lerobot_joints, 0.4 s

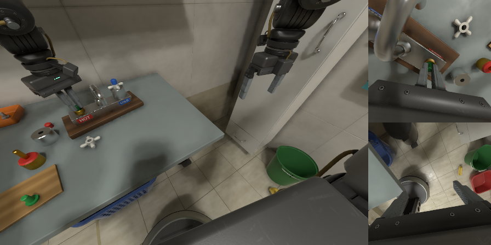R joints -14 141 31 118 -68 46 148, 399 -377 118, 0 0 -100, 0 -100 0, 110. L joints 134 18 -128 84 -73 43 16, 569 230 78, 0 -1 -100, -74 67 0, 10. Torso joints 465. Base. Head -18 45. Camera 127 -25 343, 67 -22 -71, -31 -95 0
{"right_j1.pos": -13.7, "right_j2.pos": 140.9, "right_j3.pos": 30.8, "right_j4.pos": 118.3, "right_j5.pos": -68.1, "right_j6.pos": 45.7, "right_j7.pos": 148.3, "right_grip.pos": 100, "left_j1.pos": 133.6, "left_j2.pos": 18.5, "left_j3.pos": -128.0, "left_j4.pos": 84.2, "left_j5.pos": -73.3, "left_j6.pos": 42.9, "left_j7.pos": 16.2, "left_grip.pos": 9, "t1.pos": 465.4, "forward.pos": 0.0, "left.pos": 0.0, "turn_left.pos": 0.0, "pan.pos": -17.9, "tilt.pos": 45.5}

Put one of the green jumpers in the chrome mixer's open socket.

{"right_j1.pos": -13.7, "right_j2.pos": 140.8, "right_j3.pos": 30.8, "right_j4.pos": 118.3, "right_j5.pos": -68.1, "right_j6.pos": 45.7, "right_j7.pos": 148.3, "right_grip.pos": 100, "left_j1.pos": 133.5, "left_j2.pos": 18.6, "left_j3.pos": -128.0, "left_j4.pos": 84.3, "left_j5.pos": -73.2, "left_j6.pos": 42.7, "left_j7.pos": 16.2, "left_grip.pos": 26, "t1.pos": 465.4, "forward.pos": 0.0, "left.pos": 0.0, "turn_left.pos": 0.0, "pan.pos": -17.9, "tilt.pos": 45.5}
